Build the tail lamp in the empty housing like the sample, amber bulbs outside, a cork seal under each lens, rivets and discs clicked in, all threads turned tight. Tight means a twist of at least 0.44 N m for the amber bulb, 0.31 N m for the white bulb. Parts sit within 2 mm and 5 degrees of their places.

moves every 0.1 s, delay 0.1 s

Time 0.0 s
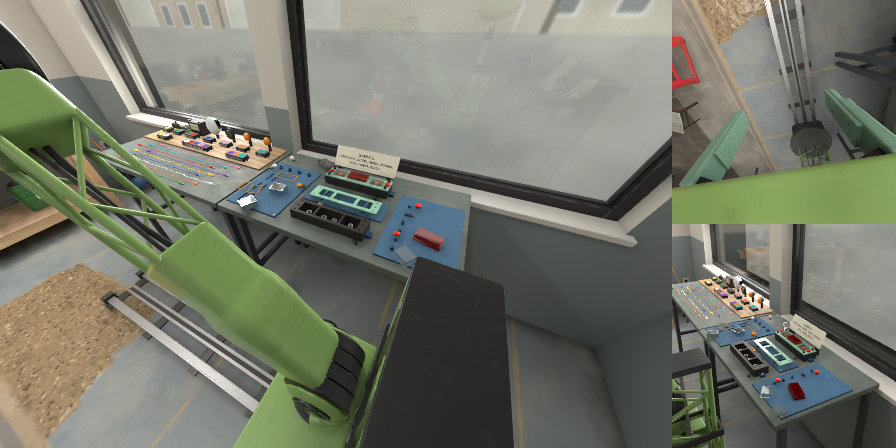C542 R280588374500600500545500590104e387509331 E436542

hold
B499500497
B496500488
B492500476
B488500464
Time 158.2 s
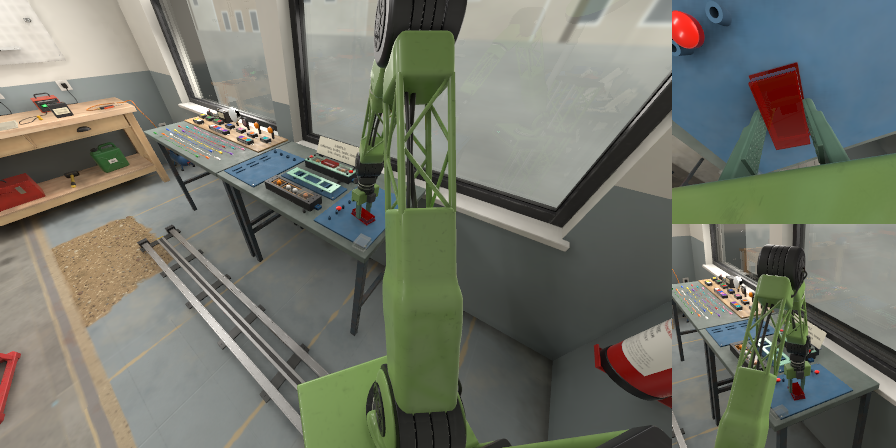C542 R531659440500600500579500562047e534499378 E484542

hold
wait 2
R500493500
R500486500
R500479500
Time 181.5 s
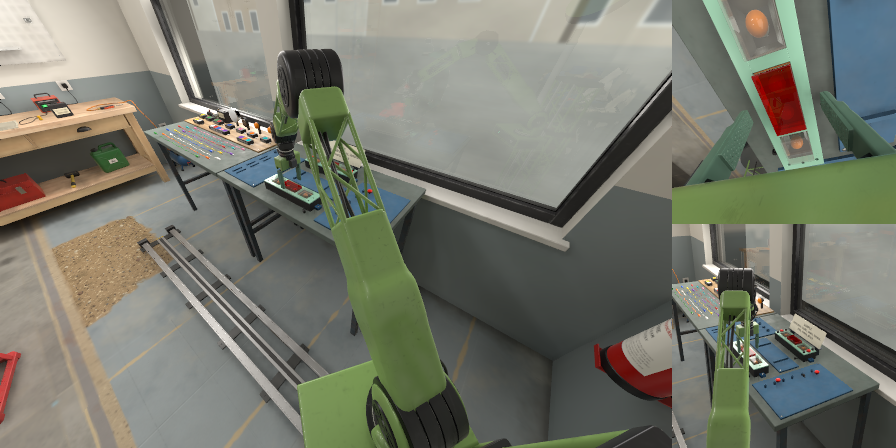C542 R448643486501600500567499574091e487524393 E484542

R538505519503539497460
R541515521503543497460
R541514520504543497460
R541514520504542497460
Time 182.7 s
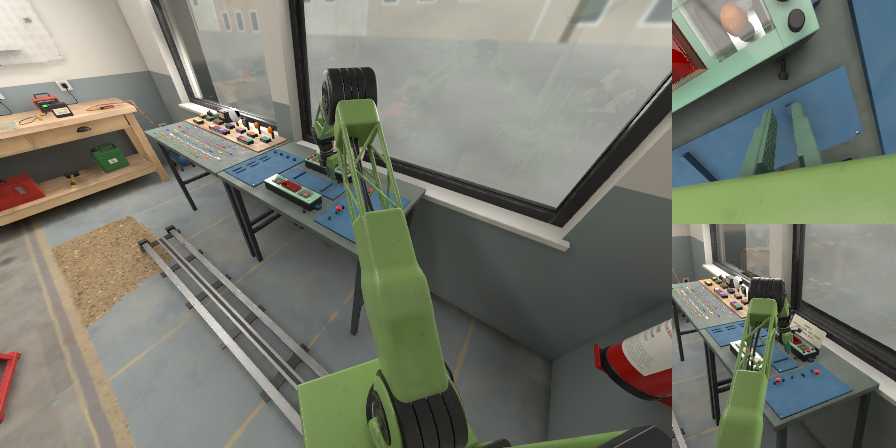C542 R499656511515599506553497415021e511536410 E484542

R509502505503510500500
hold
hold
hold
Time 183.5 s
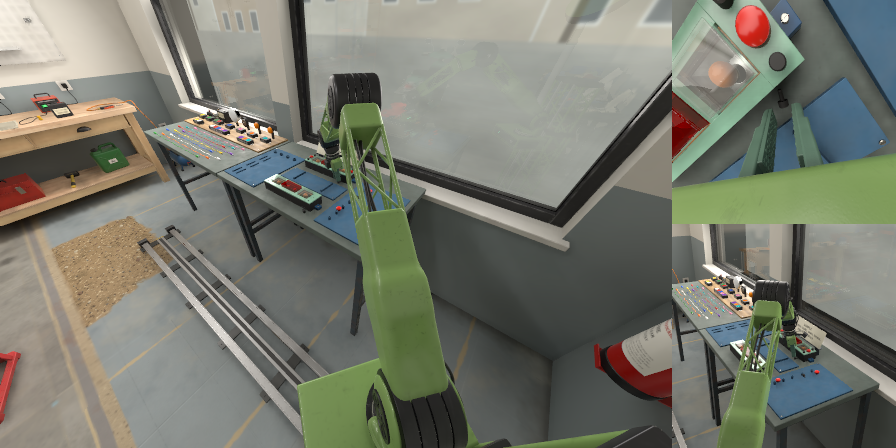C542 R503661513516598508542500409021e512538412 E484542

R502512501500500501500
R501508501
R501504500
hold
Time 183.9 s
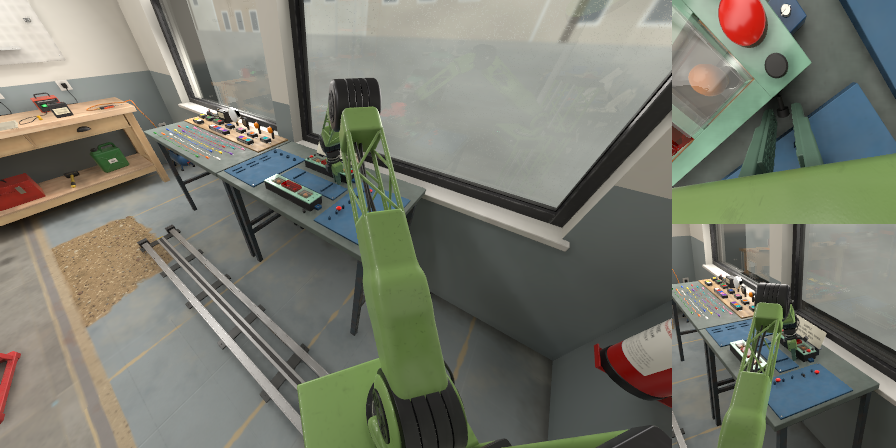C542 R504665514516599507542500409021e512540414 E484542

hold
R500501500500500500488
hold
hold
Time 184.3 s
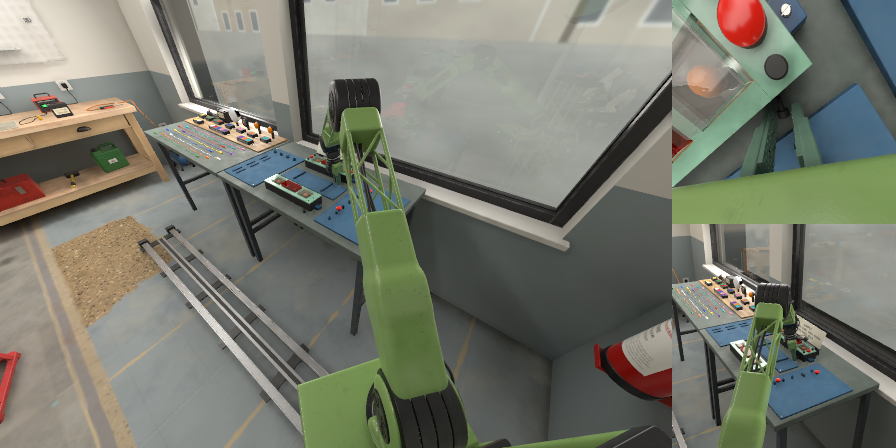C542 R504665514516599507542500409018e512540414 E484542

hold
hold
hold
R497489495497500502490
R494479488494500505500
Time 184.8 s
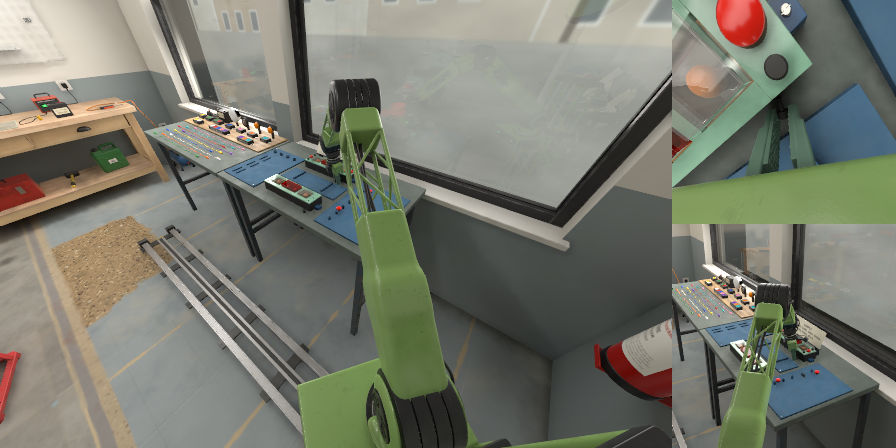C542 R504665514515599507542500409013e513540413 E484542

R487478474486500512500
R478484462478499520500
R473487455475498525500
R471485453474497530500
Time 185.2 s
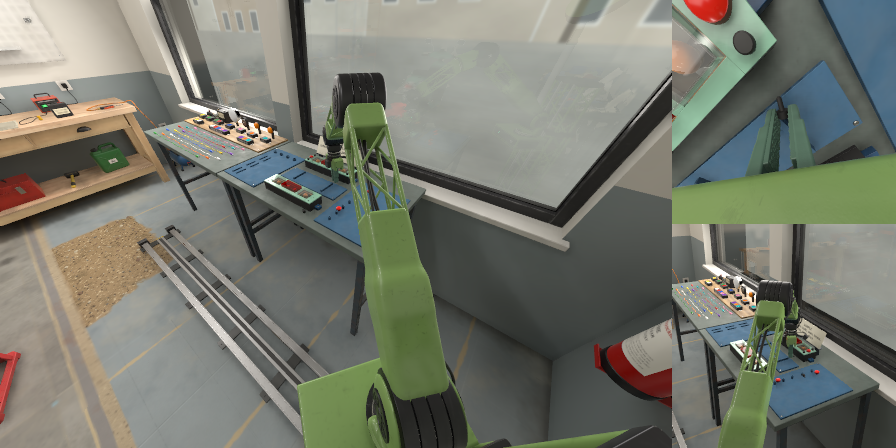C542 R498657503499599488543490410012e516537412 E484542

R470483453474497535500
R470481454475497540500
R470476454477498543500
R472475458479499545500
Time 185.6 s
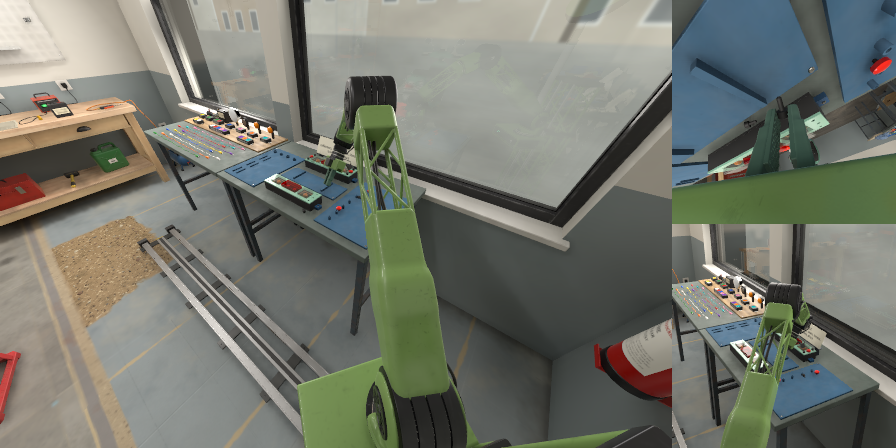C542 R486650483457578455555483418012e524540415 E484542

R475476462481501545500
R482485472485502536500
R490497483491502522500
R496505492496501511500
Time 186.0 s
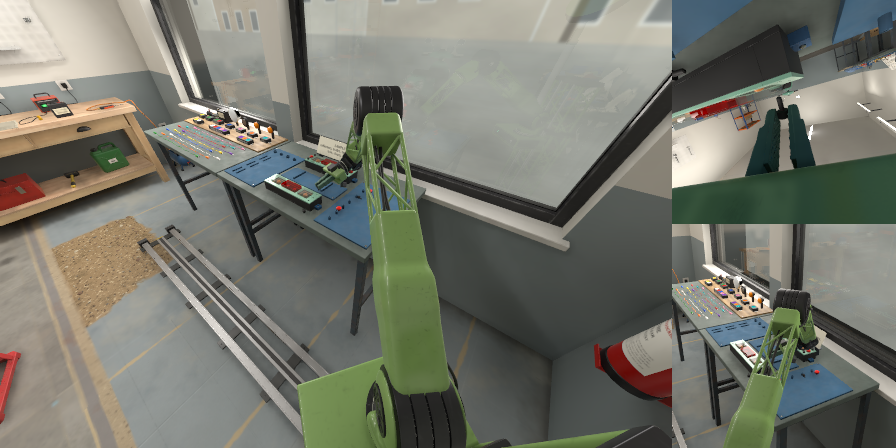C542 R475641467423523441561498420012e529548421 E484542

hold
R500501500
hold
hold
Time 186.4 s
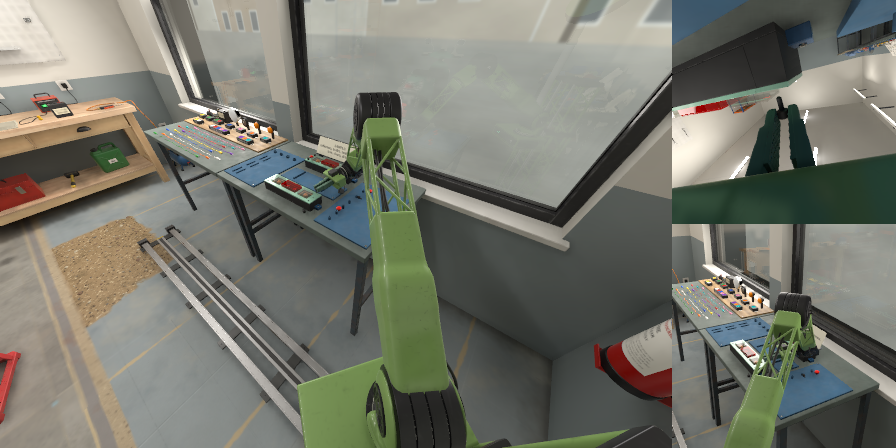C542 R474642466421517441560500420012e530550422 E484542

hold
R500501500
R501503500
R501505500
R500505500
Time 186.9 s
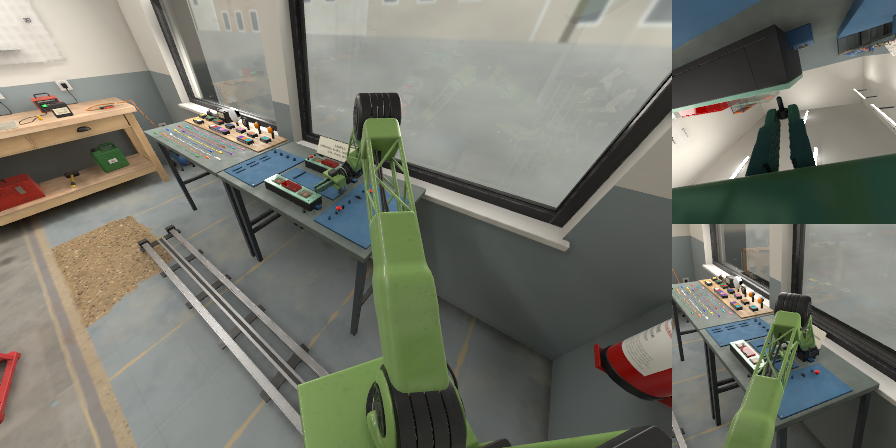C542 R474643466421518441560500420012e530550422 E484542

R500505499
R500505499
R500505500
R500505500
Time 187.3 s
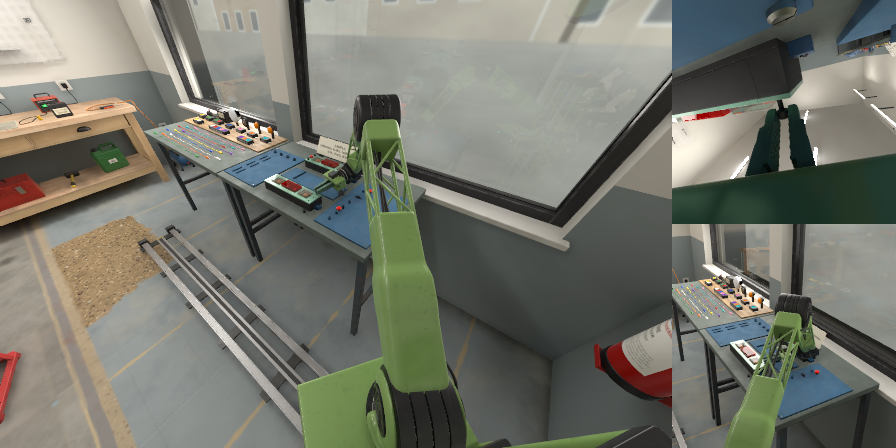C542 R474645466421517441560500420012e530551422 E484542

R500506500
R500503500
hold
hold
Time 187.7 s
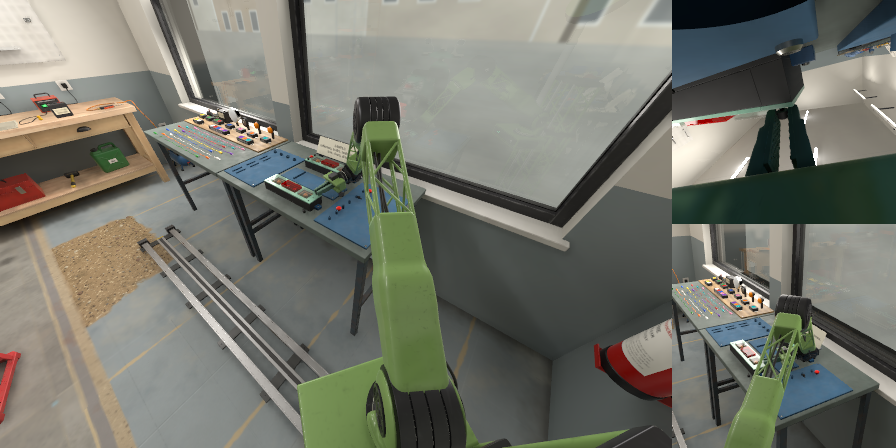C542 R474647466421517441560500420012e530553423 E484542

R500500500500500500510
R500500500500500500504
hold
hold
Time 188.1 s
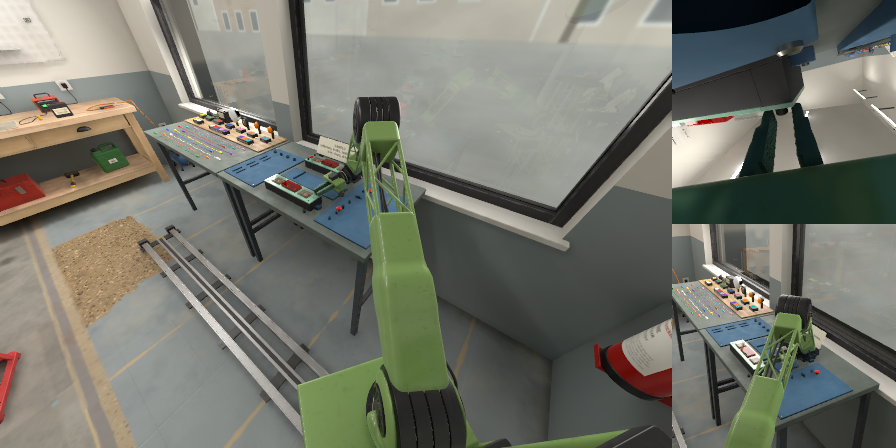C542 R474647466421518441560500420016e530552423 E484542

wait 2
R500499500
R500497500
R500493500
R500490500
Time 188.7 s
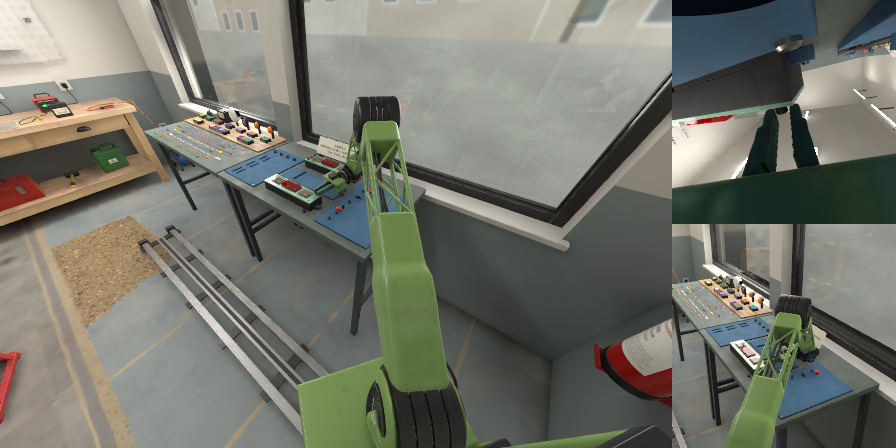C542 R474646466421518441560500420016e530552423 E484542

R504490500498501495500
R513496502496503482500
R523503502494506469504
R531509503493510460500
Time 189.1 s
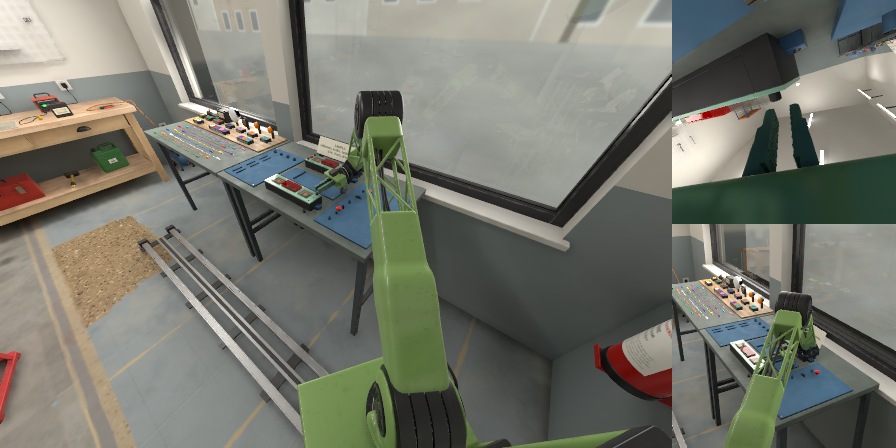C542 R478643466424529442556486419016e532544418 E484542

R536513504493514457500
R538512506495517457500
R539511506498519458500
R539510506501521461500
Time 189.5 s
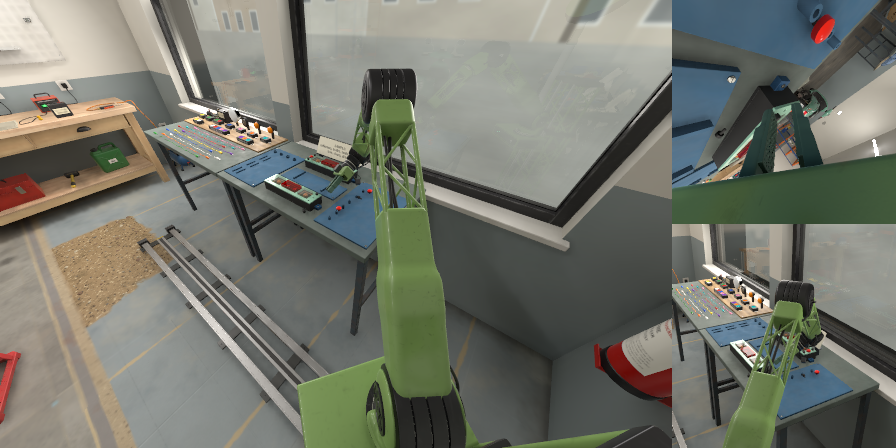C542 R491648468439562451524456414020e534533411 E484542

R539509507503523464500
R538508507505524467500
R538508507507525470500
R538507507509525473500
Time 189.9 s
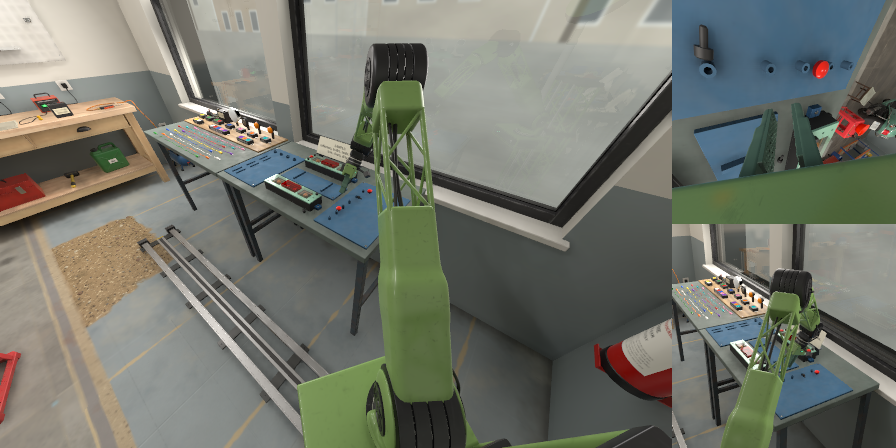C542 R508652470466589469470459414020e534521401 E484542

R538506508511525477500
R536504507512524480500
R529503505511519485500
R520503504508513490500
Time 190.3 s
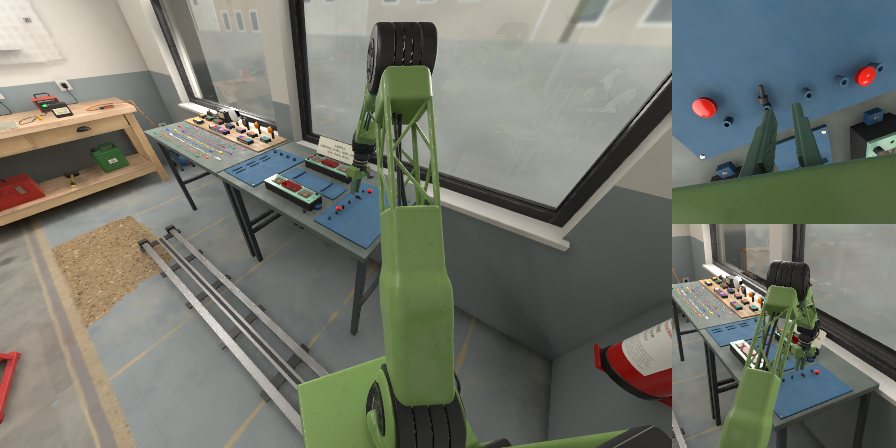C542 R524654474491599491431488429020e534513394 E484542

R511502502505507495500
hold
R500500500
hold
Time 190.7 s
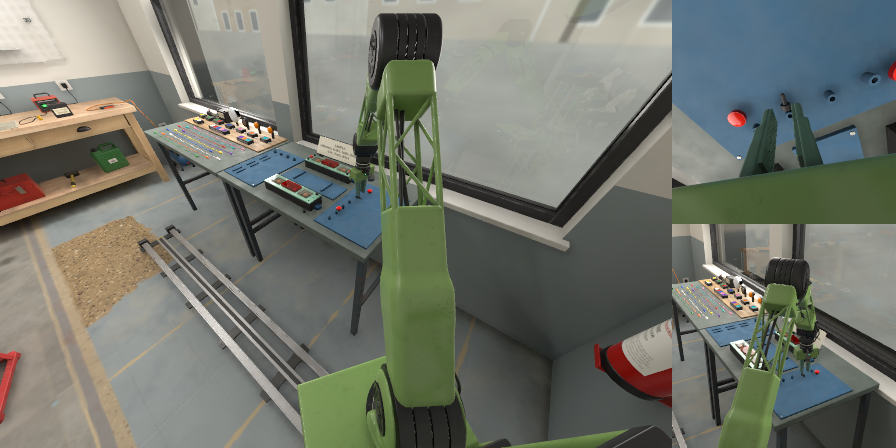C542 R530655475500600500422500438020e534511392 E484542

R500501500
R500506500
R499512500
R499515500
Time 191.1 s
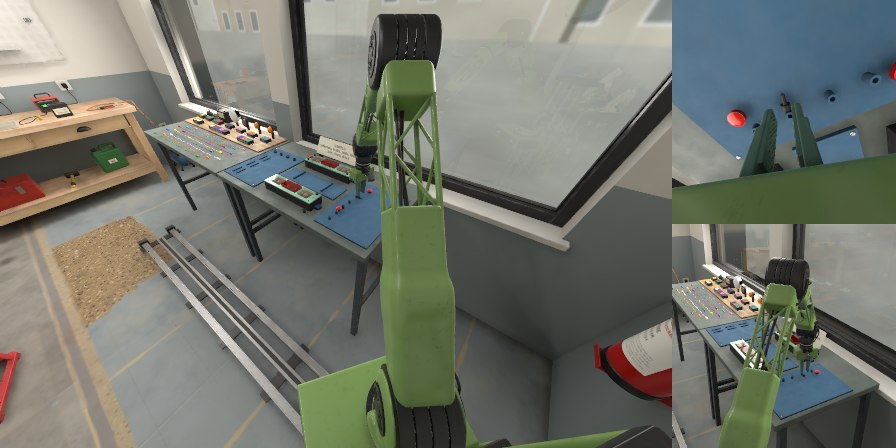C542 R530656475500600500422500438020e534512393 E484542

R499515500
R500513500
R500510500
R500505500
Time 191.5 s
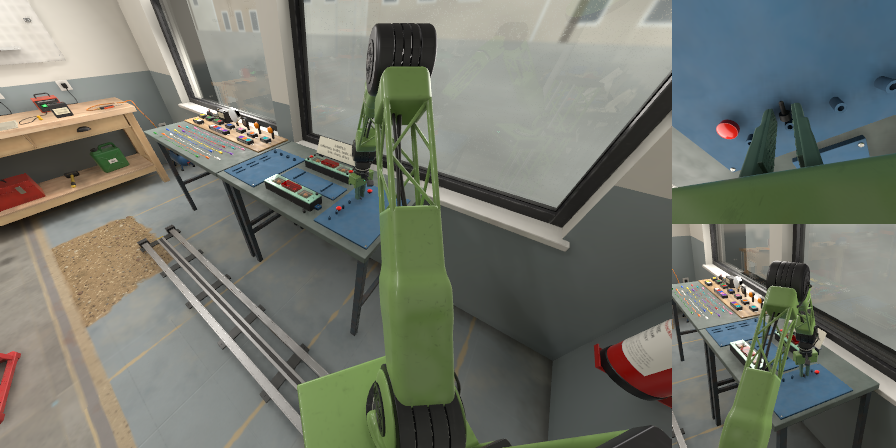C542 R530662475500600500422500438020e533515396 E484542

R500502500
R500501500500501500487
hold
R500500500
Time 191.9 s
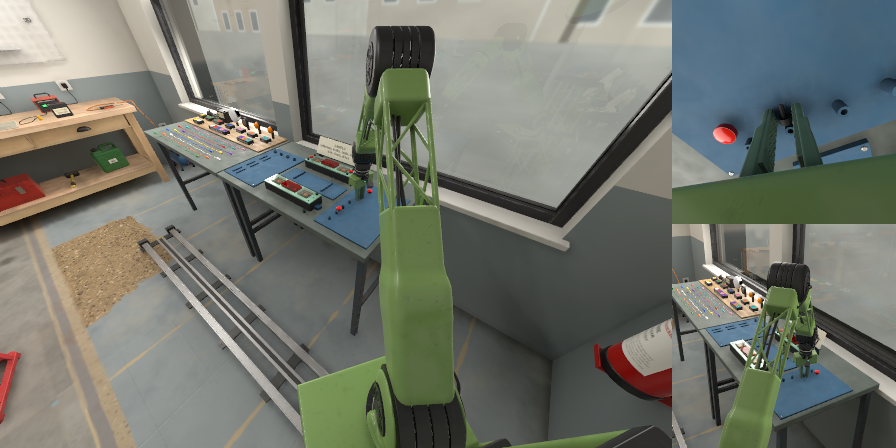C542 R530663475500600500421500438014e533516396 E484542

hold
hold
hold
R500493500
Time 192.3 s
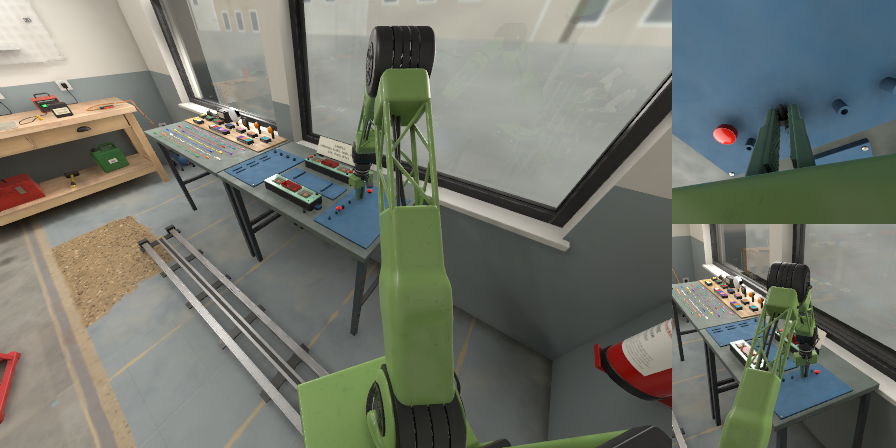C542 R530663475500600500421500438012e533515396 E484542

R500485500500499500500
R499476499500498499500
R498472499499494498500
R494473496497481494500
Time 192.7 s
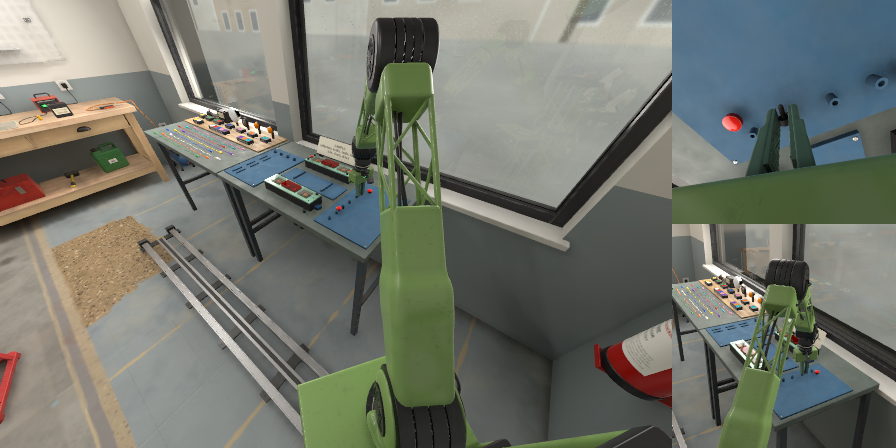C542 R529656475501600500423501437012e533512393 E484542

R490480494495467489500
R487486493493460486500
R488490493492457484500
R488494493490456483500
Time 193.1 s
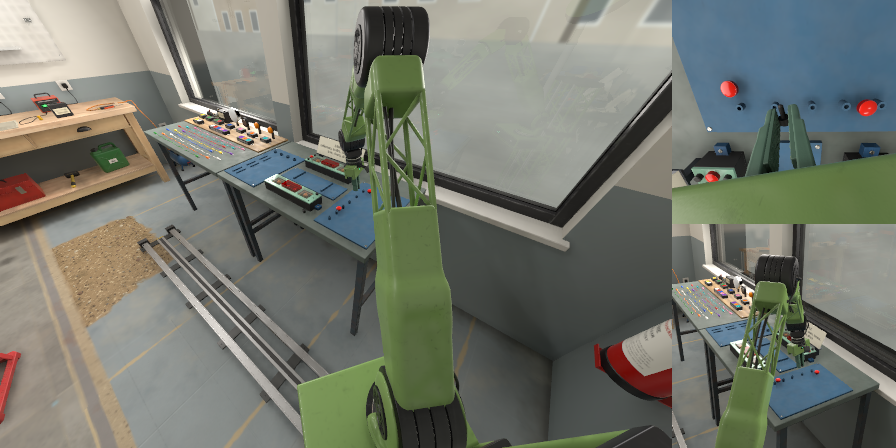C542 R525648472518598497462504407012e526509389 E484542

R487495494488455482500
R487495495486455481500
R486494495485456481500
R486493495484457480500
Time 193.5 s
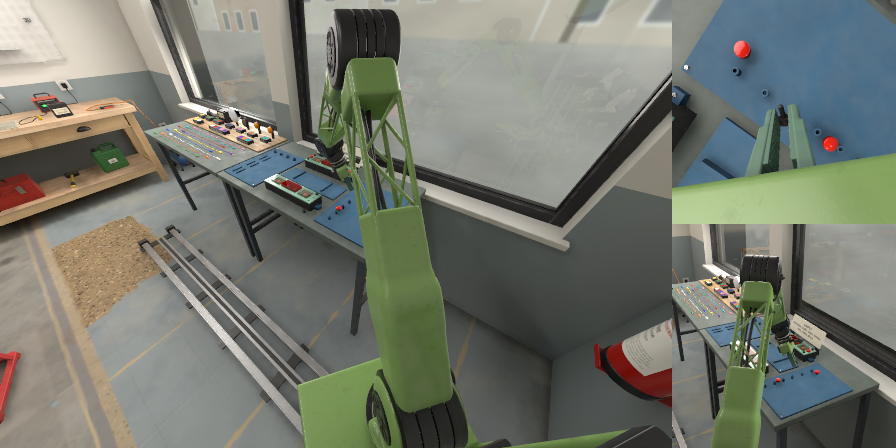C542 R519645469548588502535483408012e510510387 E484542

R486493496483458478500
R485493497481459477500
R484493497480460476500
R484493497480462475500
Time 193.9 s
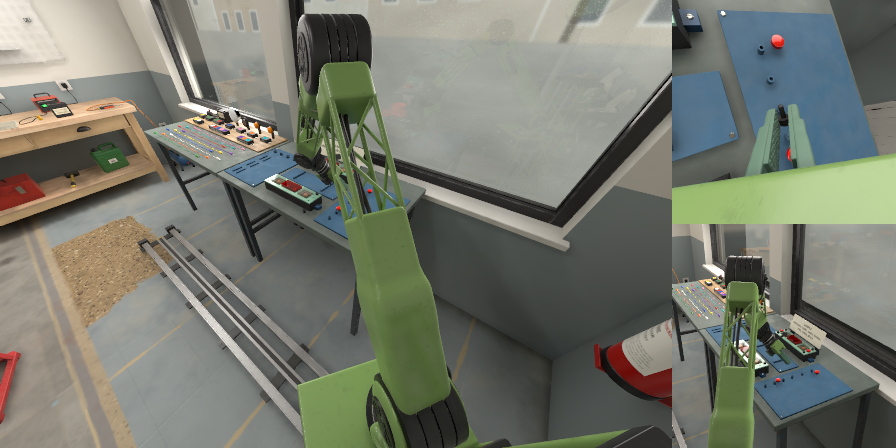C542 R512642468569570517568444453012e496512385 E484542

R483493497480463474500
R482492498479464472500
R481491498479465471500
R480492499479466469500
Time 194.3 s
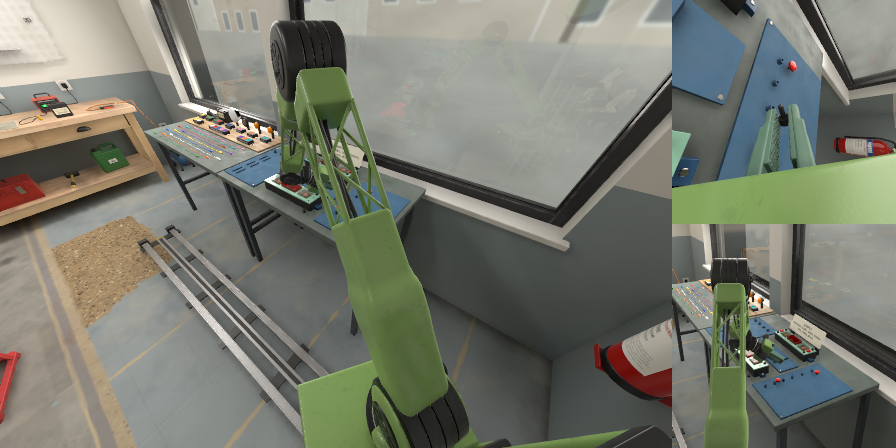C542 R506639467578551536553415503012e487513383 E484542

R480492499479467468500
R478492499480468467500
R476492498481469466500
R474493498482470464500
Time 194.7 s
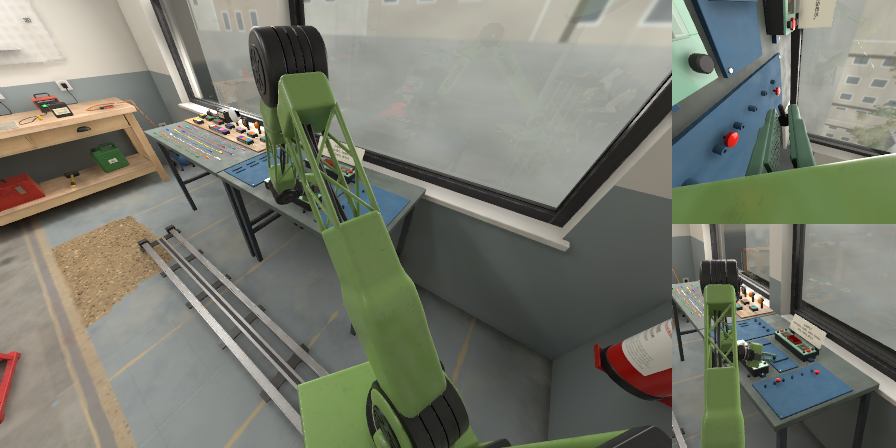C542 R496635466573528562497411545012e478515380 E484542

R473493498483470463500
R472493497485471462500
R472494497488472462500
R470497497490473462500
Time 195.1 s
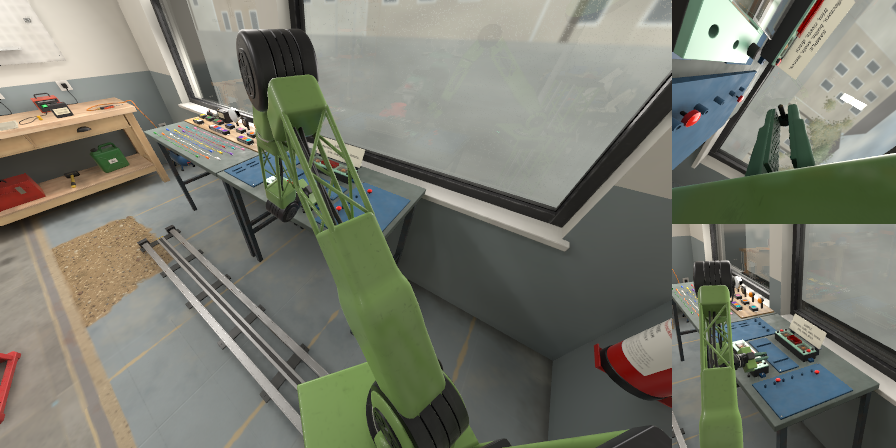C542 R485632465551511585433444548012e473516378 E484542

R471500496493474464500
R473508495496477468500
R477517495498481473500
R486522497499489484500
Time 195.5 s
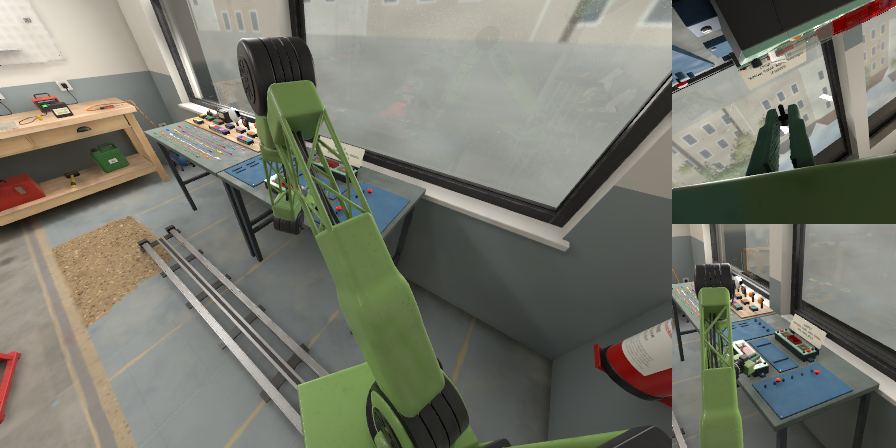C542 R471635463518501598402495518012e471521382 E484542

R496522499
R500518500
R500513501
R500506500500500500500
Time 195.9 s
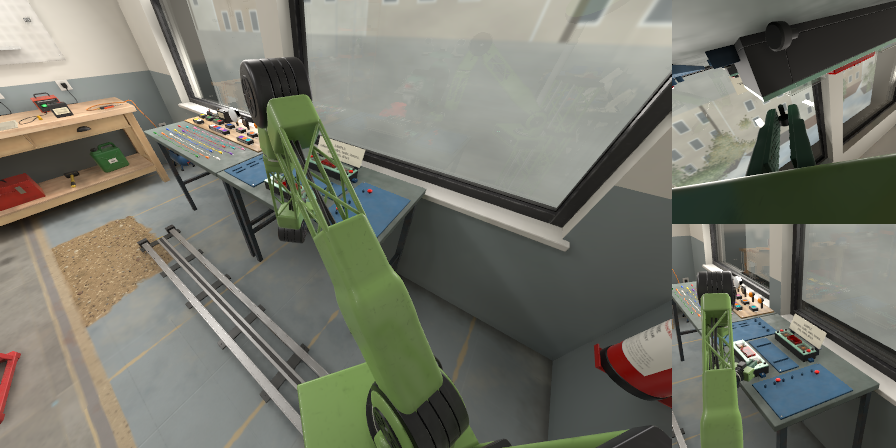C542 R470643462514500599401500514012e469527387 E484542

hold
R501500500
hold
hold
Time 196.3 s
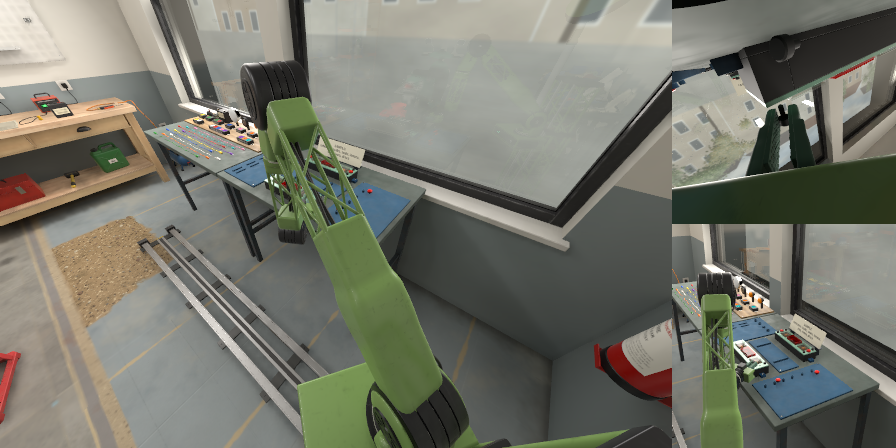C542 R470644462514500599401500514012e468529388 E484542

hold
R500501500
R500503501
R500505501
R500505501
R500504500
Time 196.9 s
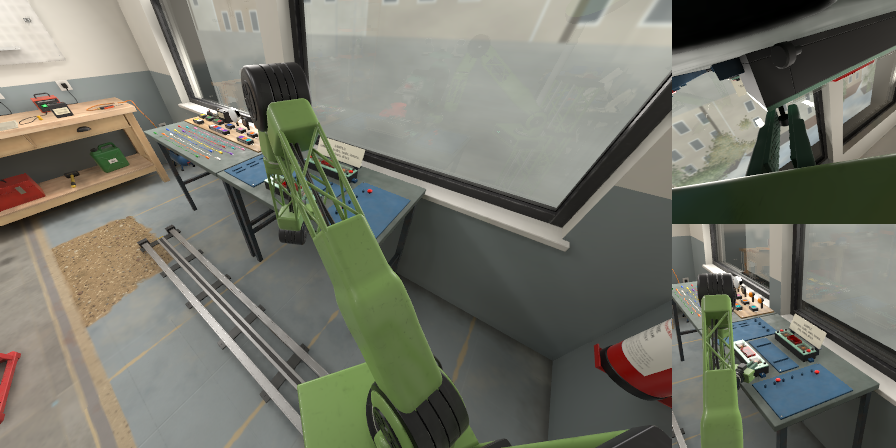C542 R470645463514500599401500514012e468530389 E484542

R500504500
R500504500
hold
hold
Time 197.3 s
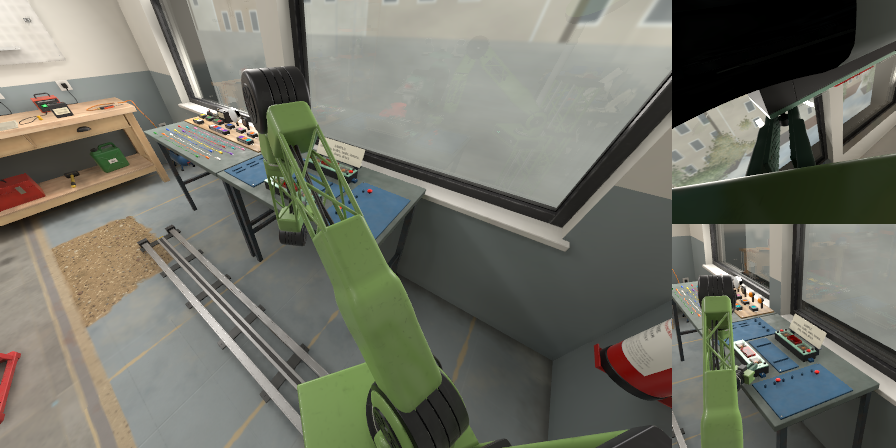C542 R470647463514500599401500514012e467532390 E484542

hold
R500500500500500500510
R500500500500500500504
hold
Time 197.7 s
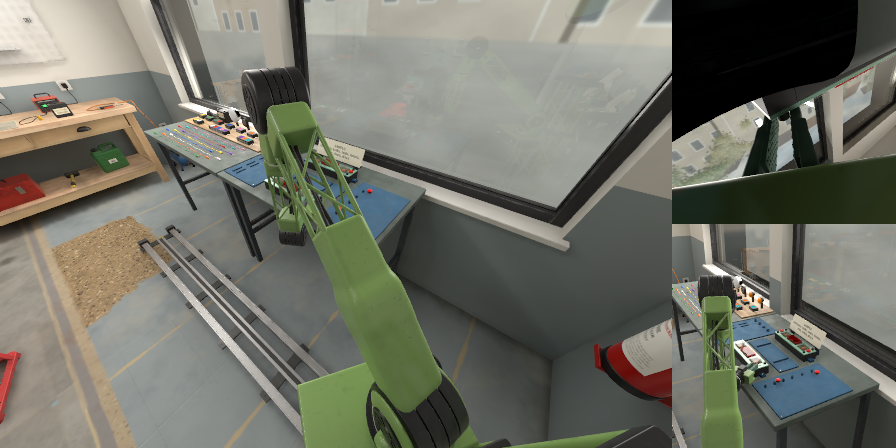C542 R470647463514500599401500514018e467532390 E484542

hold
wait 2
R500496500
R500490500
R501481500501500501500
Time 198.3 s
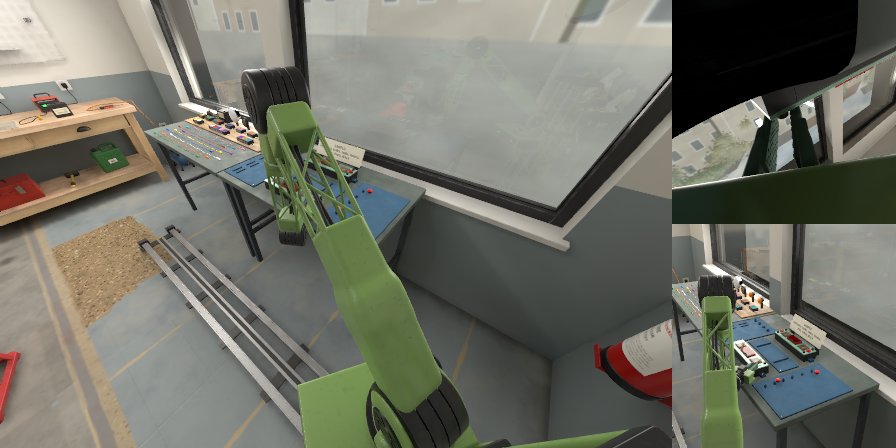C542 R470646463514500599401500514017e468530389 E484542

R501474501501502502500
R502473505501508509500
R504477511503517520500
R506486515506525529500
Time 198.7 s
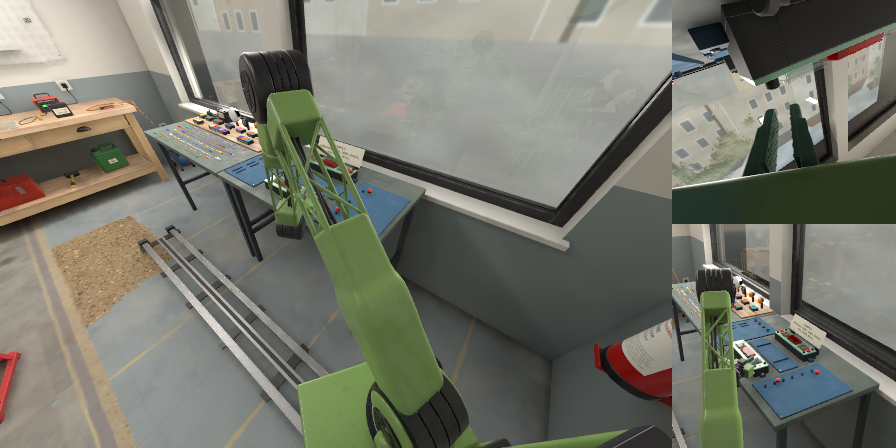C542 R471635465522500597403490522017e469522382 E484542

R506494515508529534500
R505500514510529536516
R504503513512530537500
R503505512513530538500
